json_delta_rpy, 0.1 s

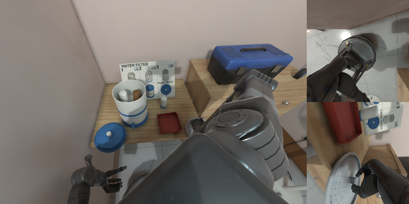R 130 -520 34, -26 -59 -77, 91 -40 0, 13, tips 16 27 124, 15 65 126, 7 45 63, -10 43 56, -22 41 51. L 240 19 -18, -26 -83 -50, 12 -54 83, 96, tips 15 12 123, 21 -106 124, 4 -106 125, -13 -107 122, -28 -104 102. Base. Head -39 50. Camera 49 -52 733, 50 -41 -76, -63 -77 0

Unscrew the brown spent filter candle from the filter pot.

{"right": {"position": {"x": 1.8, "y": 1.1, "z": 14.2}, "grip": 0.32, "thumb": {"thumb_x": -0.1, "thumb_y": -5.0, "thumb_z": 0.0}, "index": {"index_x": 0.0, "index_y": 5.8, "index_z": 0.0}, "middle": {"middle_x": 0.0, "middle_y": 1.0, "middle_z": 3.4}, "ring": {"ring_x": 0.0, "ring_y": -1.3, "ring_z": 4.2}}}
